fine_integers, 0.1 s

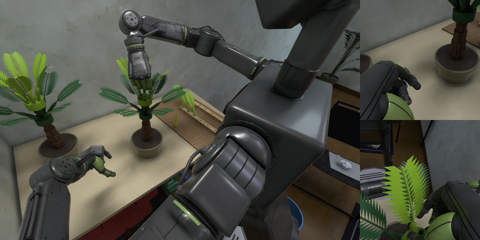R 440 2 391, -3 -29 -96, -71 68 -18, 13, tips 15 27 124, 15 67 126, 6 43 71, -10 41 64, -22 39 58. L 396 253 208, -23 -44 -87, -88 47 -1, 40, tips 15 -9 124, 15 -85 125, 7 -43 74, -10 -40 66, -21 -39 59. Base. Camera 28 416 745, 40 -64 -66, -80 -60 9
43956,219,39122,11360,-27466,3856,1263,1532,2736,12423,1545,6667,12570,630,4331,7097,-975,4138,6436,-2152,3942,5845,39579,25280,20771,13671,-22936,3777,4023,1506,-865,12442,1476,-8457,12529,659,-4319,7416,-968,-3984,6646,-2133,-3901,5940,0,0,0

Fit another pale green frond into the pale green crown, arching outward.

44092,481,41030,11178,-27550,3810,1273,1538,2747,12424,1538,6623,12566,629,4330,7260,-978,4089,6473,-2125,3946,5851,39592,25289,20758,13678,-22948,3775,4042,1495,-805,12442,1471,-8452,12531,660,-4320,7427,-972,-3977,6648,-2089,-3894,5917,-8,7,3
